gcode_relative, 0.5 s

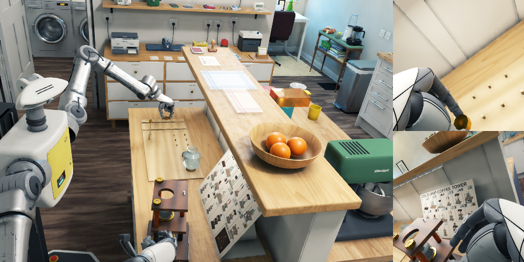R 524 -359 1091, -29 82 -50, 94 33 0, 19, tips 16 33 134, 25 69 135, 6 68 135, -11 69 131. L 471 689 931, 0 1 -100, -97 -24 0, 9, tips 16 -33 134, 16 -68 136, 7 -48 68, -11 -46 61. Base. Camera 591 -1080 1888, 3 86 -50, 100 1 8

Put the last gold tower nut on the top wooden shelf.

T1 G91 G1 X0.1 Y-0.3 Z-0.2 A0.0 B0.0 C0.0 S19.3
T2 G91 G1 X18.2 Y-111.0 Z37.2 A0.0 B-0.2 C-4.5 S0.0
